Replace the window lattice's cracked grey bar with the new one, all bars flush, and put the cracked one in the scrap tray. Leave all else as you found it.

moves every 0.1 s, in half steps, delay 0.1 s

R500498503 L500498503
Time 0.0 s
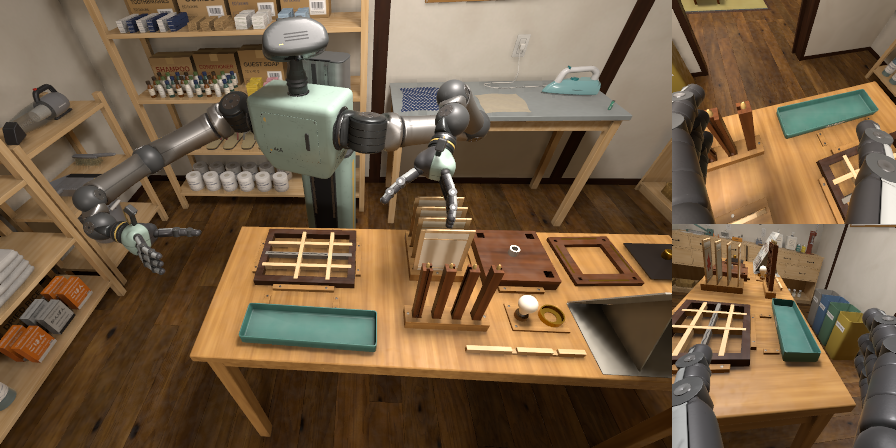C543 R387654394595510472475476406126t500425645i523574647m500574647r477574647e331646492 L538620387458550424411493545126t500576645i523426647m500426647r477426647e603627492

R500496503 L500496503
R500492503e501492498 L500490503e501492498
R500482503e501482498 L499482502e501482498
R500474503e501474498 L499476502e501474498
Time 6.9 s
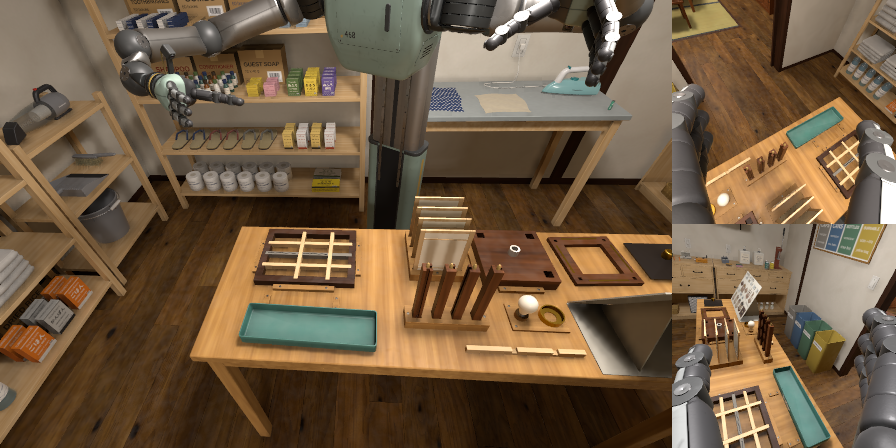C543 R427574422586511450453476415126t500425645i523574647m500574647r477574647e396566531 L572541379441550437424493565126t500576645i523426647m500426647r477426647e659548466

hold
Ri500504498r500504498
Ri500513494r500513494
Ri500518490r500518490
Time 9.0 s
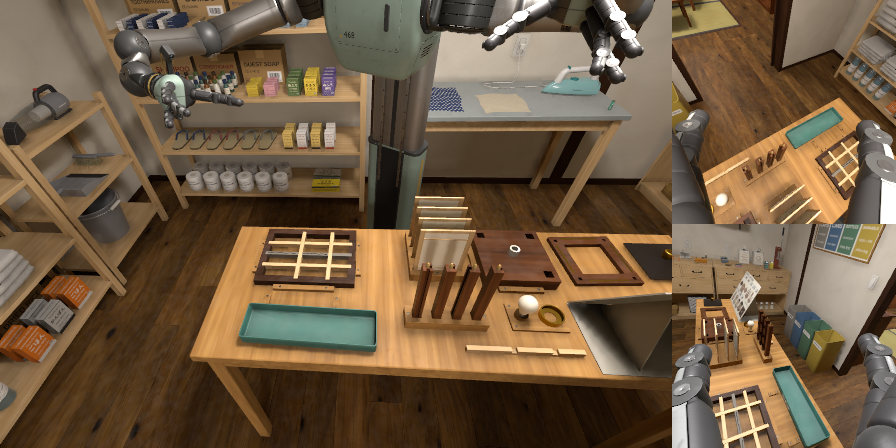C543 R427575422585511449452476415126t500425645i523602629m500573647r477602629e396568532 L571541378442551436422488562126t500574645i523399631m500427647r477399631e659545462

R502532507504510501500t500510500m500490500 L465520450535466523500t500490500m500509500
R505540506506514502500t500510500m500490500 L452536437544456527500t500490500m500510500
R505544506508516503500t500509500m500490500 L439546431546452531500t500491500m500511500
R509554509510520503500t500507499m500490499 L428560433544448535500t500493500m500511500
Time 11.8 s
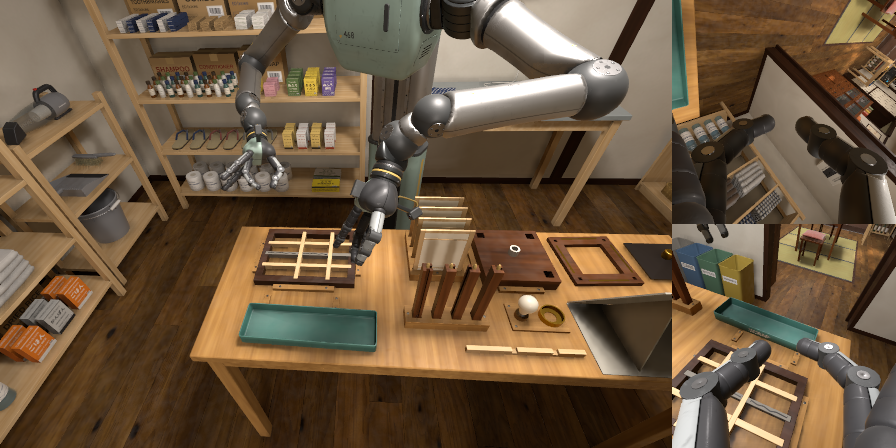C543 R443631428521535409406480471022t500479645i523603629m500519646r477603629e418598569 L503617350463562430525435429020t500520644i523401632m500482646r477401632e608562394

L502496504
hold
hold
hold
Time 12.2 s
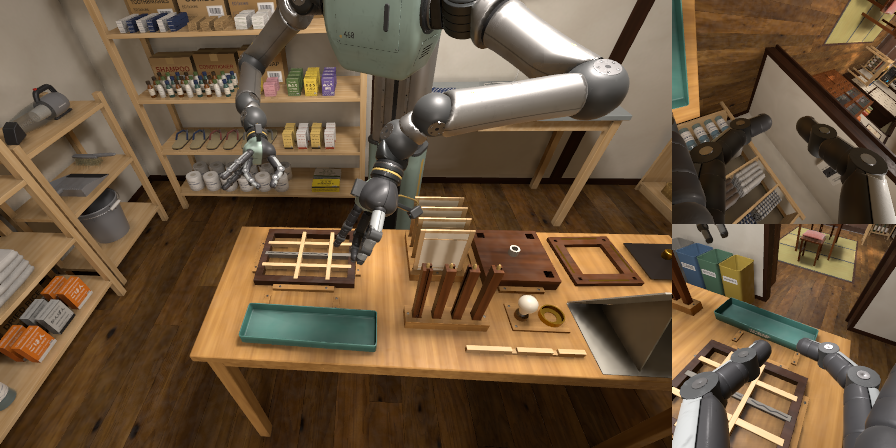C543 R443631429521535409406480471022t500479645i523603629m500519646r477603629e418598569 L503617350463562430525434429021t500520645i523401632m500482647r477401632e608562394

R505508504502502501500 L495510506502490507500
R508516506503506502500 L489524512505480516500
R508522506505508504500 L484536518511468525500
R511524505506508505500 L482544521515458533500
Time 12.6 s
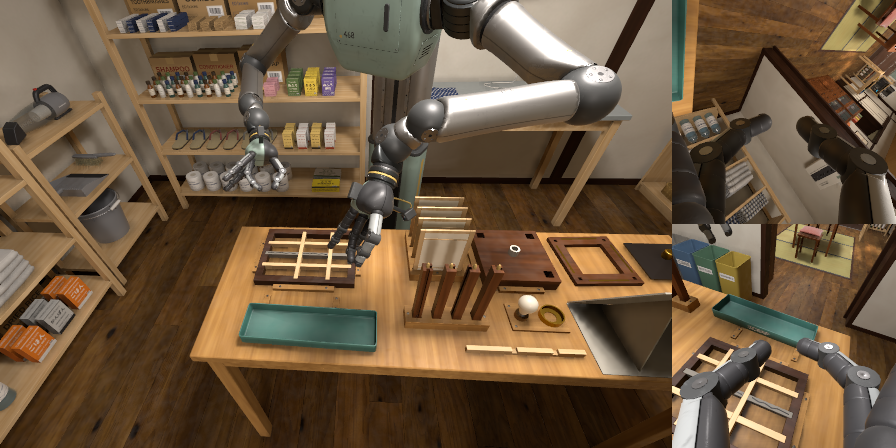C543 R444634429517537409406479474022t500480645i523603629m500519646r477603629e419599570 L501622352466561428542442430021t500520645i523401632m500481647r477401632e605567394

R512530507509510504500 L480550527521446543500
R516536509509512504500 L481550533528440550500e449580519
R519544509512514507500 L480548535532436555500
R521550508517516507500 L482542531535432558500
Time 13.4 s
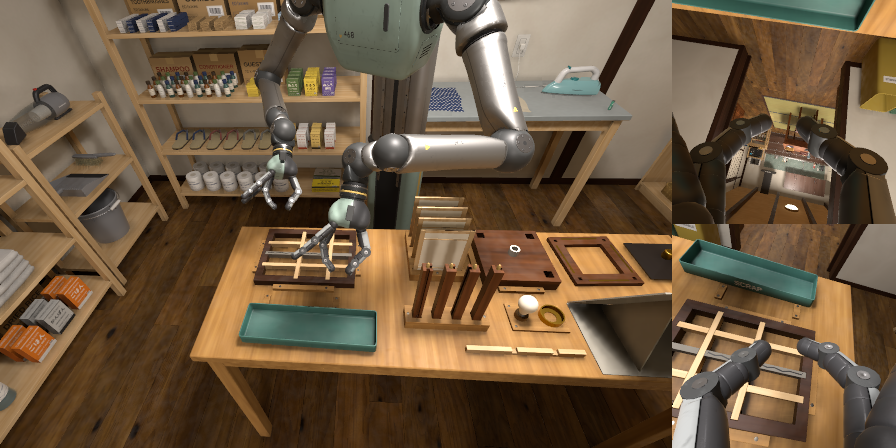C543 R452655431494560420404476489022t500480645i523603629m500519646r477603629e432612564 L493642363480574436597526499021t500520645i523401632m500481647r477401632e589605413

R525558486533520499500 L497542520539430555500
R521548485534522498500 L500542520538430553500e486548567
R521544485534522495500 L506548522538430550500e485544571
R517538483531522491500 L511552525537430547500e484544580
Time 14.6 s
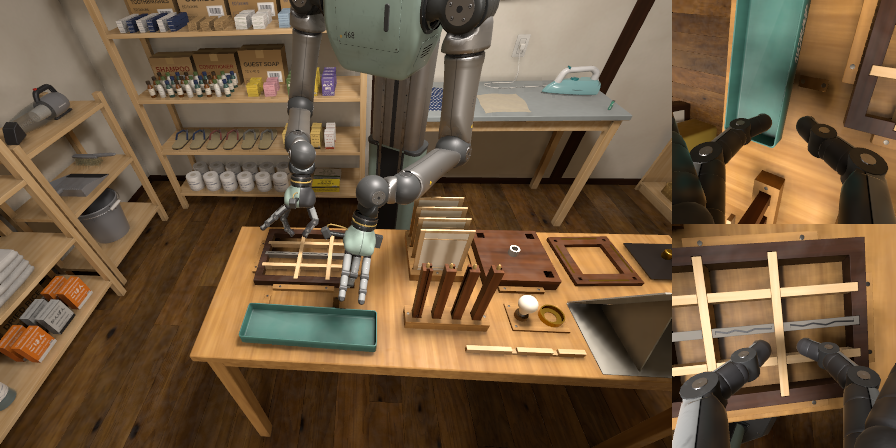C543 R461676427487592463401490511022t500480645i523603629m500519646r477603629e461627538 L499670376474591467495533594021t500520645i523401632m500481647r477401632e577627456

hold
R502498501
R502500501
R502514504
R501532506
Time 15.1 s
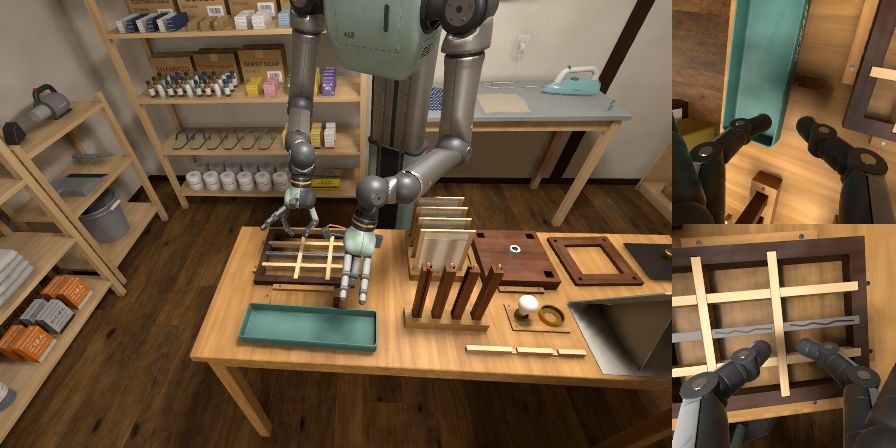C543 R461677427487592463401490511022t500480645i523603629m500519646r477603629e460627538 L499670376474591467495533594021t500520645i523401632m500481647r477401632e577627456

R501546506
R501554506
R502548507
R502534504
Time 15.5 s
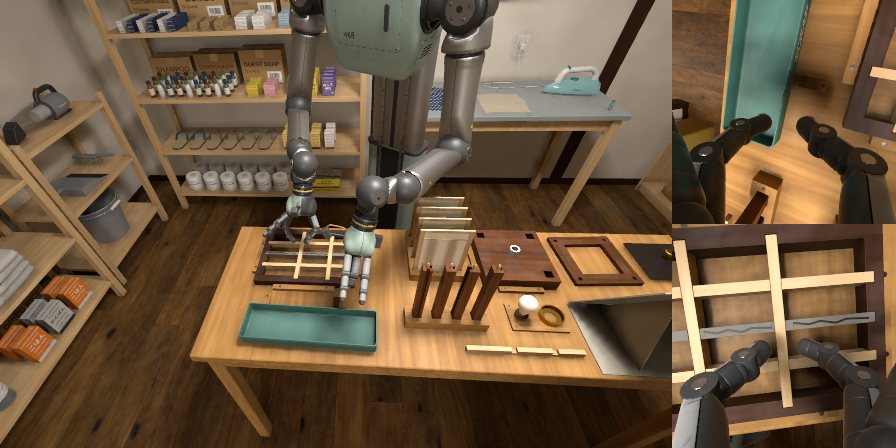C543 R461687428486592464401490511022t500480645i523603629m500519646r477603629e458626538 L499670376474591467495533594021t500520645i523401632m500481647r477401632e577627456

R502526504500500500500
R500520503
R502518501e495498494
R502516501e495498494
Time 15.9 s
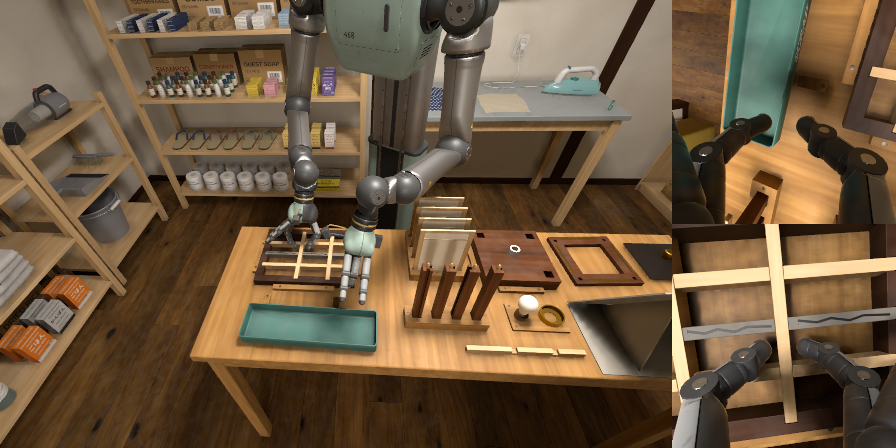C543 R461693428486592464401490512022t500480645i523603629m500519646r477603629e458626537 L499670376474591467495533594021t500520645i523401632m500481647r477401632e577627456

R500510503e500500497
Re501500498
hold
Rt500501500m500499500
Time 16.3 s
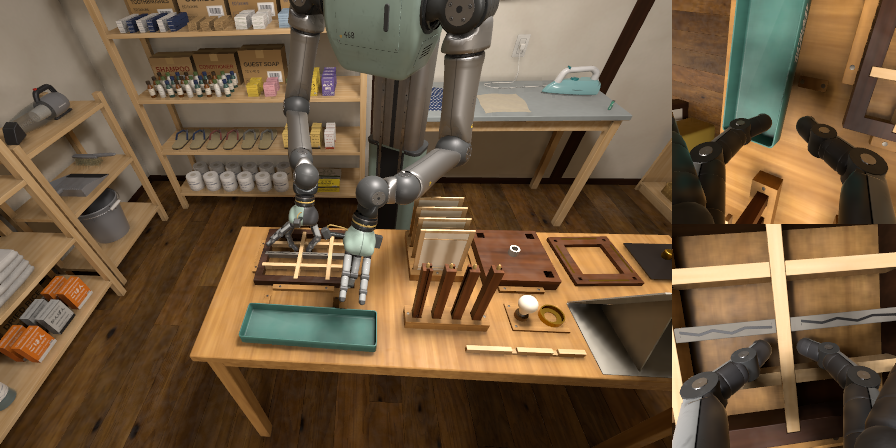C543 R461695428486592464401490511022t500480645i523603629m500519646r477603629e457626537 L499670376474591467495533594021t500520645i523401632m500481647r477401632e577627456

Rt500504500m500496500
hold
Rt500504500m500496500
Rt500504500m500496500
Rt500504500m500496500
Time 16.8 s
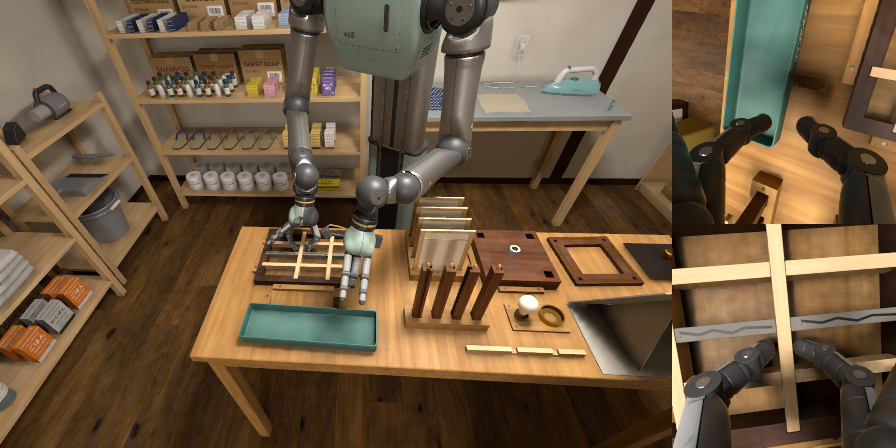C543 R461695428486592464401490511014t500483645i523603629m500515646r477603629e457626537 L499670376474591467495533594021t500520645i523401632m500481647r477401632e577627456

Rt500504500m500496500
Rt500504500m500501500
Rt500499500m500499499
Rt500509496i500498502m500484493r500498502
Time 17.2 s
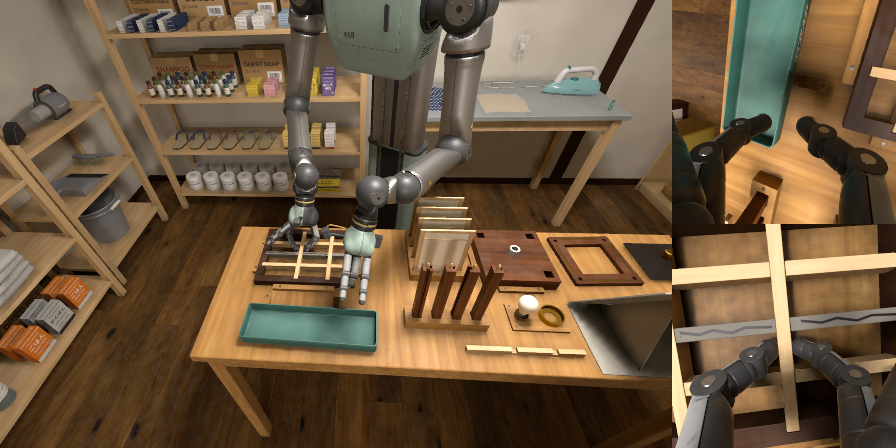C543 R461695428486592464401490511010t500487645i523603629m500515647r477603629e457626537 L499670376474591467495533594021t500520645i523401632m500481647r477401632e577627456

Rt500518491i500495504m500469484r500495504
Rt500525486i500493506m500462476r500493506
R502496501i500494505r500494505
R502488501i500494505m500464477r500494505
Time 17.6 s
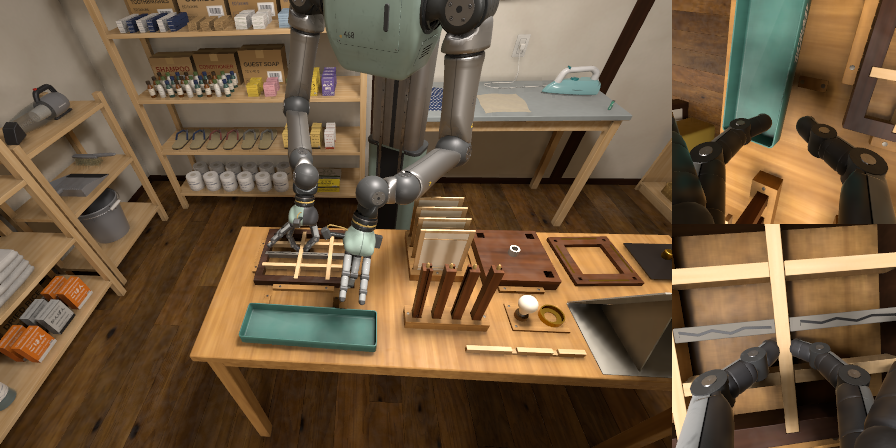C543 R461695428486592464401490511005t500488644i523597634m500511646r477597634e457626537 L499670376474591467495533594021t500520645i523401632m500481647r477401632e577627456

R500482503i500494505r500494505
R500480503i500493505r500493505
R500478503
R502478501
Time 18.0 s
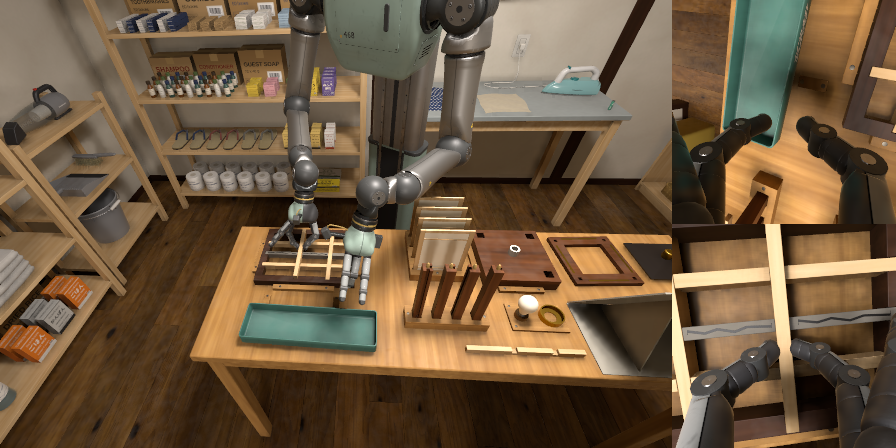C543 R461691428486592463401490511005t500488644i523590639m500511646r477590639e458626538 L499670376474591467495533594021t500520645i523401632m500481647r477401632e577627456

R499482502i500497502r500497502
R499488502
hold
R502498501
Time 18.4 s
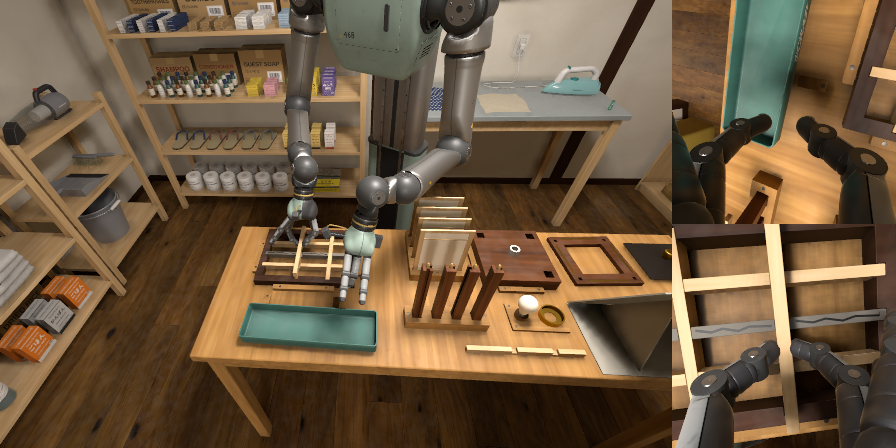C543 R461688428487592464401490511005t500488644i523587641m500511646r477587641e458626538 L499670376474591467495533594021t500520645i523401632m500481647r477401632e577627456

hold
R499496502
R490490503
R476484505
R451486506
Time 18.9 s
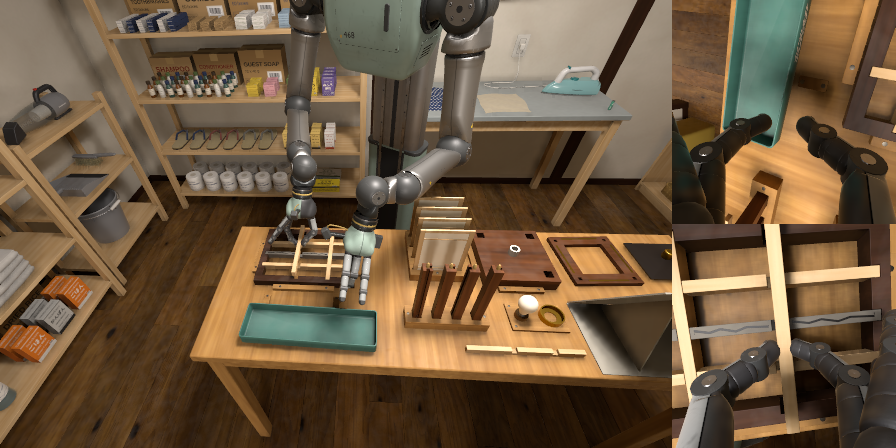C543 R459687429486592464401490511005t500488644i523587641m500511646r477587641e459626539 L499670376474591467495533594021t500520645i523401632m500481647r477401632e577627456

R422492508e505502504
R397498512e501500498
R382498513498502499500e499500492
R380498512e492498484
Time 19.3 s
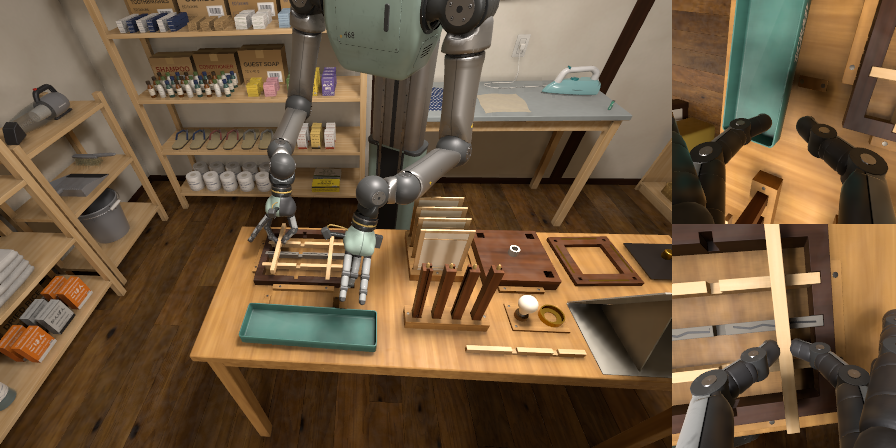C543 R438686430487592463401490512005t500488644i523587641m500511646r477587641e459626539 L499670376474591467495533594021t500520645i523401632m500481647r477401632e577627456

R390500511
R417506509
R441514509
R465520504
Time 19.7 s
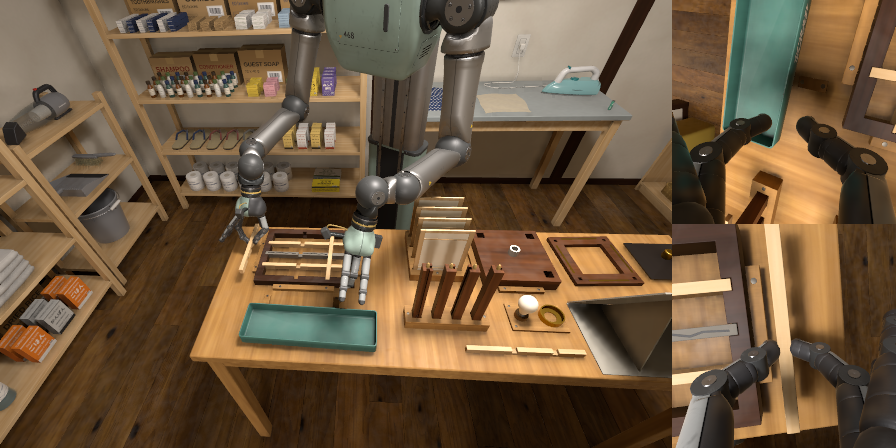C543 R419688432487592463401491512005t500488644i523587641m500511646r477587641e456625536 L498670376474591467495533594021t500520645i523401632m500481647r477401632e577627456

R480526503
R490528503
R496530502t500518491m500471484
R499524502t500506497m500490496 L502498501
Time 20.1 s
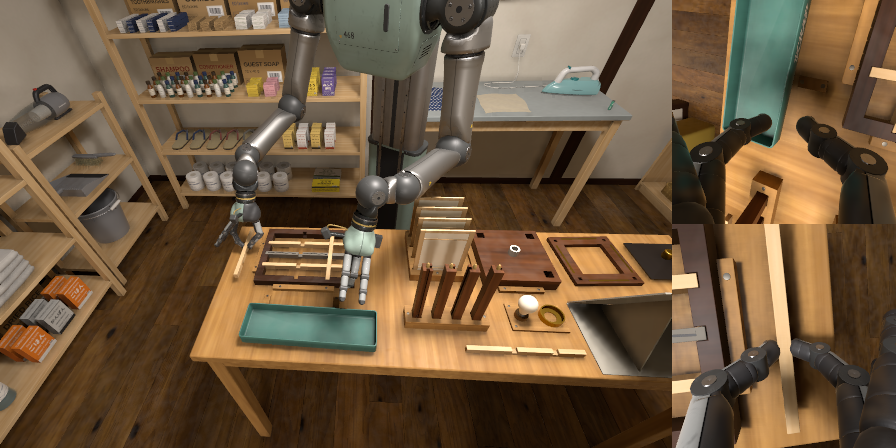C543 R416694432487592463401491512005t500488644i523587641m500511646r477587641e454625535 L499670376474591467495533594021t500520645i523401632m500481647r477401632e577627456

R500518503t500499500m500500501
R500508503m500501500
hold
Rt500499500m500500499
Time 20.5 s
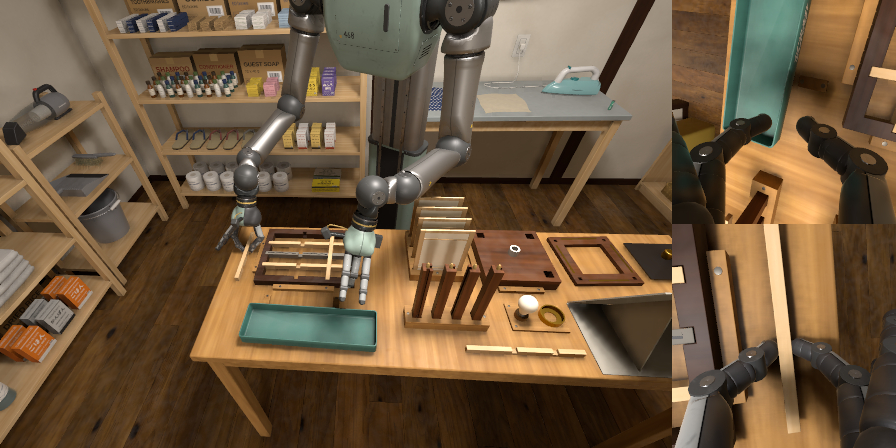C543 R416696432487592463401491512010t500486644i523587641m500514646r477587641e453625535 L499670376474591467495533594021t500520645i523401632m500481647r477401632e577627456

Rt500498500m500501499
R502496501t500497500m500501499
R502482501
R503464502i500501499r500501499
R512454501502500501500t500498500i500508494m500501500r500508494
R526458499503500500500t500497501i500509494m500503501r500512491e508502496
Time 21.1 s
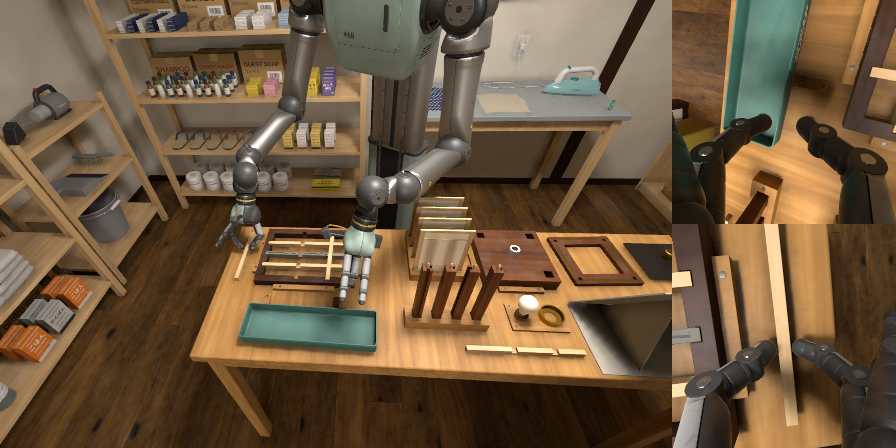C543 R416692432486592463401490512013t500484644i523587641m500515646r477587641e455625536 L499670376474591467495533594021t500520645i523401632m500481647r477401632e577627456

R556470494507500500500t500496501i500511492m500504501
R589484490512500501500i500509493r500508493
R613494488514500501500i500506494r500505496
R624496489516500499500r500504497
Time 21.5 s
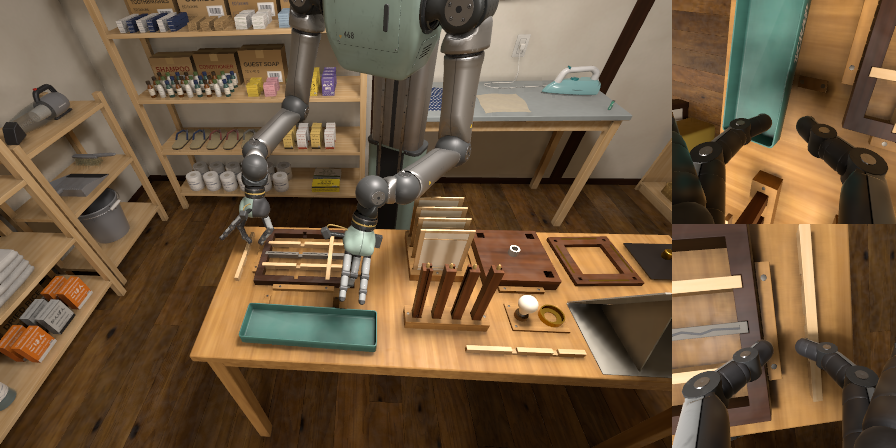C543 R430686431486594469401489512020t500481645i523599632m500518646r477599632e459626534 L499670376474591467495533594021t500520645i523401632m500481647r477401632e577627456

R628498487516500499500i500503497
R629498485517500500500i500502498
R627500489517500500500
R623498488516500499500
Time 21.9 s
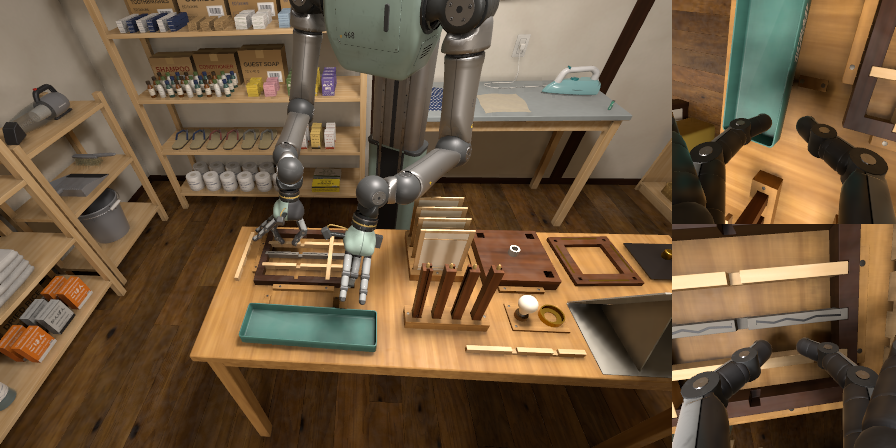C543 R458686428486597481401488511021t500480645i523599633m500519646r477602629e464626527 L499670376474591467495533594021t500520645i523401632m500481647r477401632e577627456

R613500491514500501500
R595498492512500501500i500503498
R568498495508500499500
R542498496506500499500i500504496
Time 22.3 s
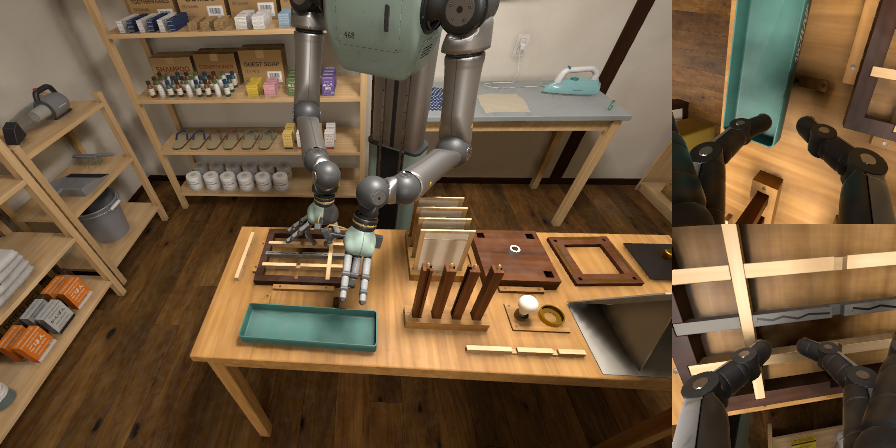C543 R481687426486599491401487510021t500480645i523599633m500519646r477602629e470625518 L499670376474591467495533594021t500520645i523401632m500481647r477401632e577627456

R522500501i500503497
hold
hold
Ri500501499
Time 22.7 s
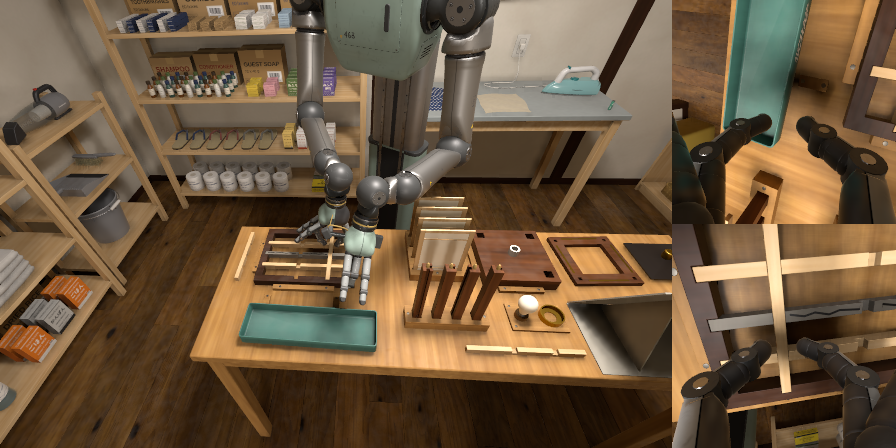C543 R485687426486599493401486510021t500480645i523602630m500519646r477602629e471625517 L499670376474591467495533594021t500520645i523401632m500481647r477401632e577627456

R500500503
R502510501
R500522503
R499526502
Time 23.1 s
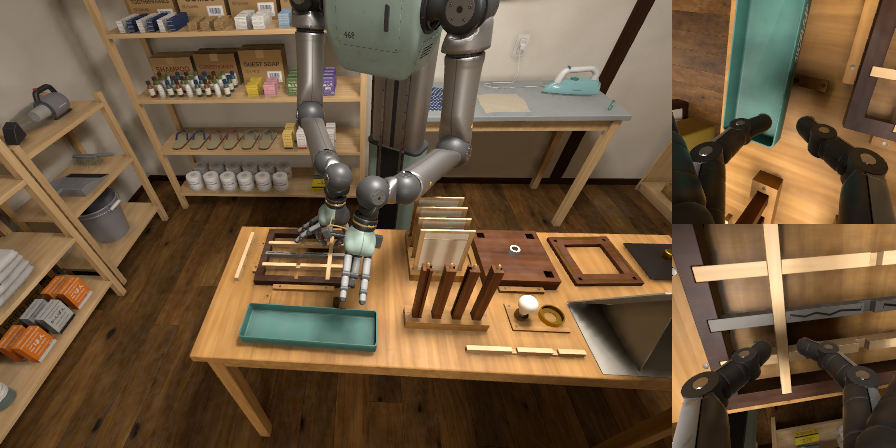C543 R485689426486599493401487510021t500480645i523602629m500519646r477602629e471625517 L499670376474591467495533594021t500520645i523401632m500481647r477401632e577627456

R499522502
R499520502
R500518503
hold
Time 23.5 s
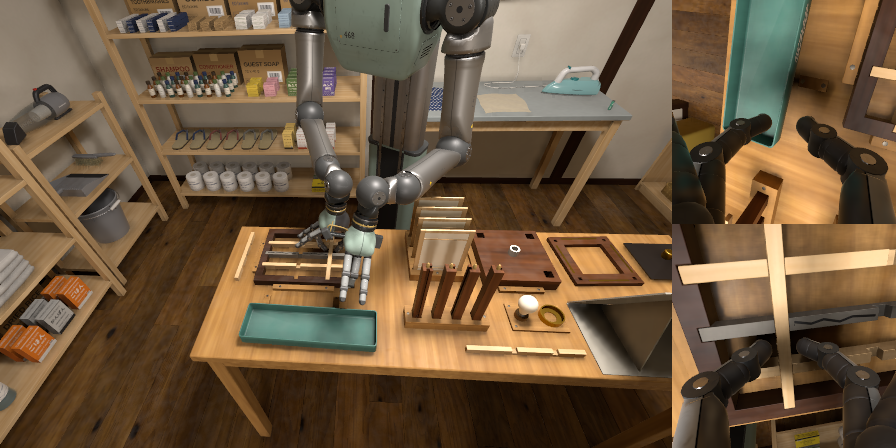C543 R485694426486599493401487510021t500480645i523603629m500519646r477602629e471624516 L499670376474591467495533594021t500520645i523401632m500481647r477401632e577627456

hold
R499498502
Rt500503500m500497500
Rt500505500m500495500
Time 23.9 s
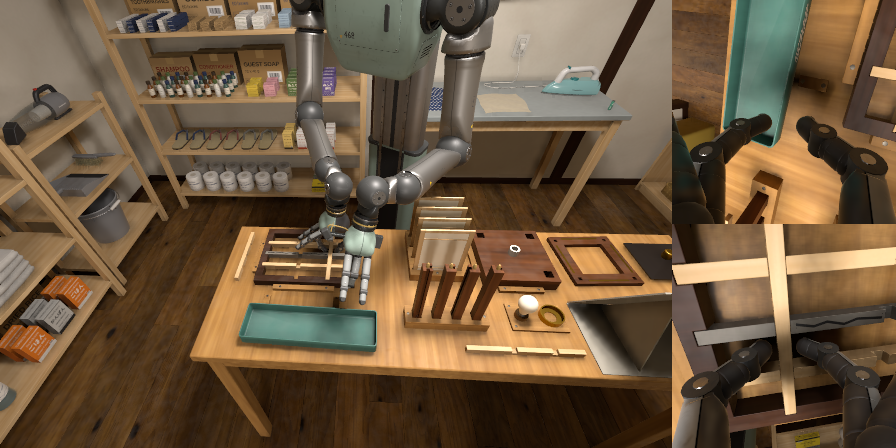C543 R485695426486599493401487510020t500480645i523603629m500518646r477602629e470624516 L499670376474591467495533594021t500520645i523401632m500481647r477401632e577627456

hold
Rt500505500m500495500
Rt500505500m500495500
Rt500505500m500495500
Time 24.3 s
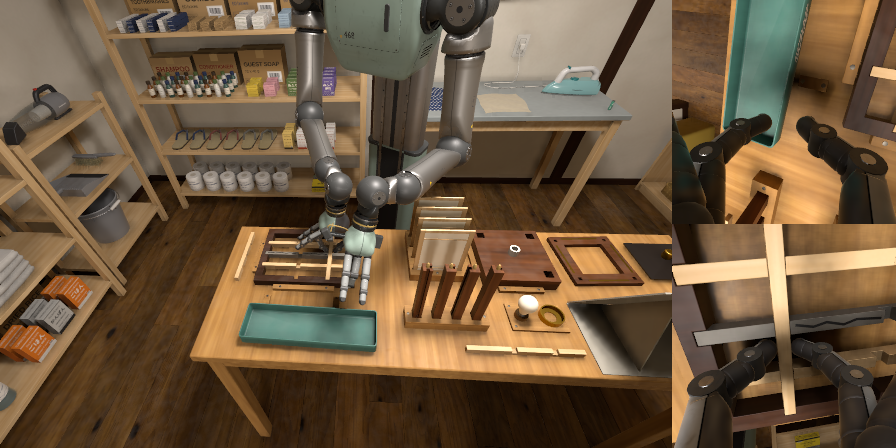C543 R485695426486599493401487510009t500486645i523603629m500513647r477602629e470624516 L499670376474591467495533594021t500520645i523401632m500481647r477401632e577627456

Rt500504498i500500501m500493497
Rt500513493i500496503m500478489r500497502
Rt500522488i500494505m500466479r500494505
Rt500525486i500491507m500464476r500494505
R500494503i500494505m500464476r500494505
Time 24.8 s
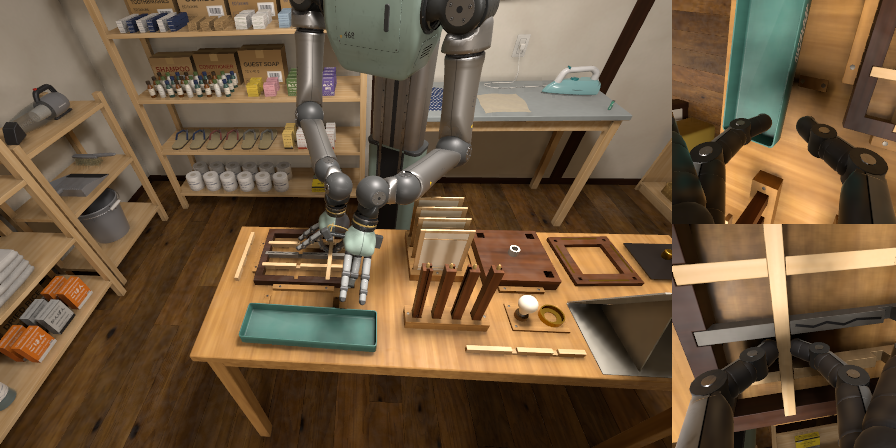C543 R485695426486599493401487510006t500488644i523596635m500511646r477598633e471624516 L499670376474591467495533594021t500520645i523401632m500481647r477401632e577627456

R500486503i500497502r500494505
R500480503i500499501r500493505
R500478503i500499501r500494504
R499478502i500497502
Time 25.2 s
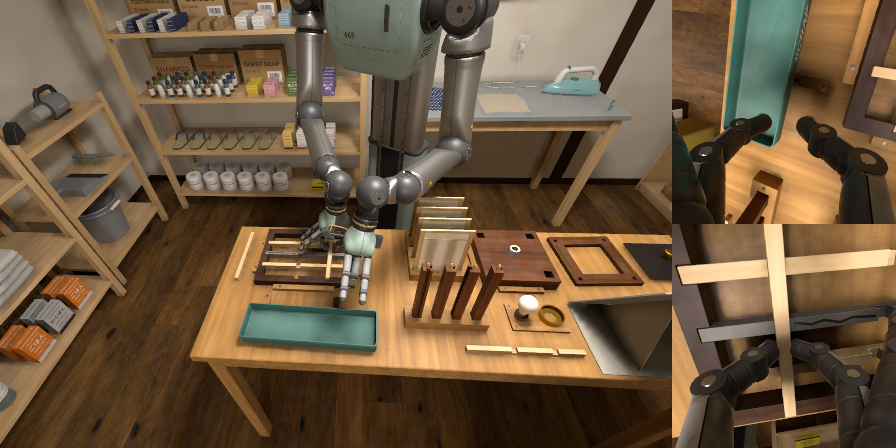C543 R485692426486599492401487510005t500488644i523590639m500511646r477591639e471625517 L499670376474591467495533594021t500520645i523401632m500481647r477401632e577627456

R499478502i500498501r500496502
R500484503r500496502
Rr500496502
Rr500495503
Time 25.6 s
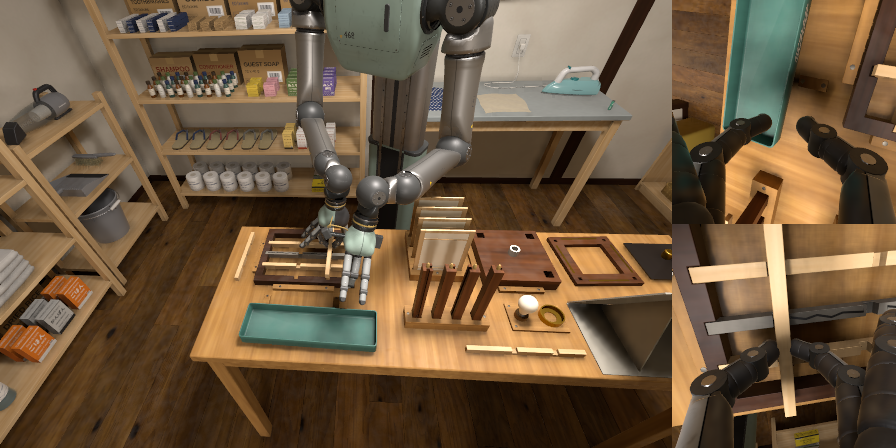C543 R485688426486599492401487510005t500488644i523585643m500511646r477586642e471625517 L499670376474591467495533594021t500520645i523401632m500481647r477401632e577627456

hold
hold
R493488502
R482478504498498499500 L498498506
